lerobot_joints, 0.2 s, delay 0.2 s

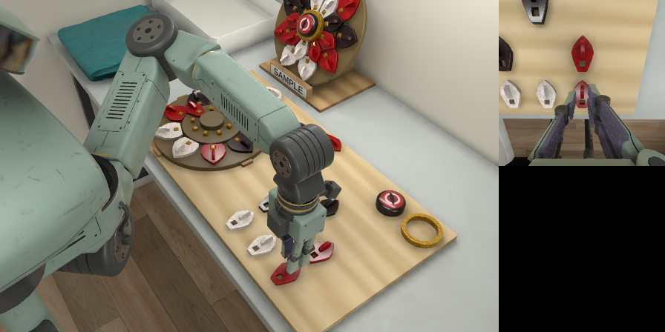R joints -38 106 77 136 69 88 -89, 493 -174 66, 0 0 -100, -17 -98 -1, 19. Torso joints 590. Base. Camera 95 -487 787, 49 51 -71, 71 -70 -2
{"j1.pos": -38.2, "j2.pos": 106.2, "j3.pos": 76.8, "j4.pos": 136.0, "j5.pos": 69.4, "j6.pos": 87.6, "j7.pos": -89.2, "grip.pos": 16, "t1.pos": 590.3, "forward.pos": 0.0, "left.pos": 0.0, "turn_left.pos": 0.0}

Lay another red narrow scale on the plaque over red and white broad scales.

{"j1.pos": -38.1, "j2.pos": 105.6, "j3.pos": 77.9, "j4.pos": 136.4, "j5.pos": 70.6, "j6.pos": 86.9, "j7.pos": -89.4, "grip.pos": 16, "t1.pos": 590.4, "forward.pos": 0.0, "left.pos": 0.0, "turn_left.pos": 0.0}
